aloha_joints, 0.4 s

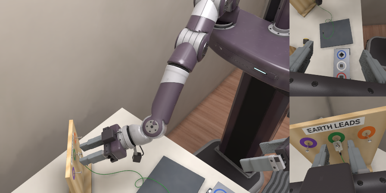R joints -22 77 34 18 84 -47 -57, 729 -91 187, 81 -45 -37, -49 -87 0, 40. L joints 34 36 3 113 55 55 11, 432 257 308, 24 -64 -73, -96 -6 -27, 94. Torso joints 841. Base. Camera 871 377 853, -45 -57 -69, -79 62 0
[0.587, 0.627, 0.048, 1.976, 0.951, 0.958, 0.187, 1.00, -0.387, 1.337, 0.597, 0.309, 1.470, -0.817, -0.988, 0.42, 0.841, 0.000, 0.000, 0.000]

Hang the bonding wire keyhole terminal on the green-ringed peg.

[0.587, 0.627, 0.048, 1.977, 0.952, 0.957, 0.187, 1.00, -0.485, 1.063, 0.876, 0.424, 1.441, -0.904, -0.842, 0.42, 0.841, 0.000, 0.000, 0.000]
